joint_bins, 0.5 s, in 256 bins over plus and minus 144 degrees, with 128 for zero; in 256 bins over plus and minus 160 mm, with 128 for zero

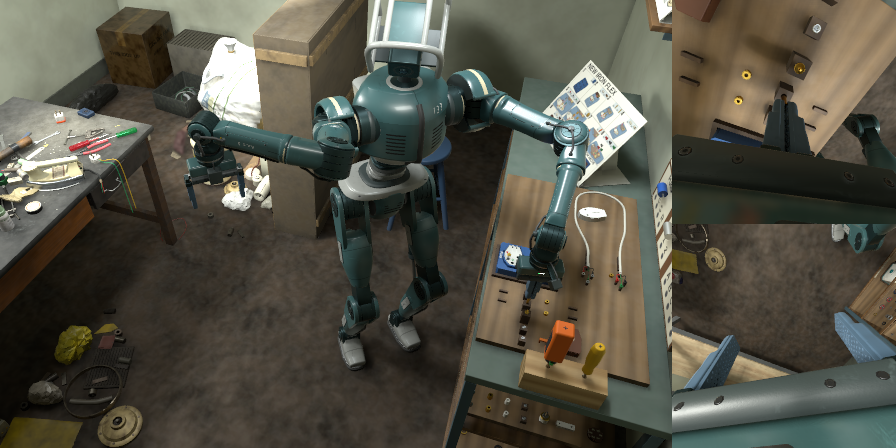R joints 113 13 70 107 65 97 54, 164 -571 345, 0 0 -100, 0 100 0, 110. L joints 94 26 -115 74 -80 68 17, 550 163 86, 1 0 -100, -48 -88 0, 2. Torso joints 433. Base. Camera 1252 -659 1253, -68 25 -69, 35 94 0

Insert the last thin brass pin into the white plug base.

128 128 128 128 128 128 128 255 136 141 124 150 125 128 137 1 128 128 128 128
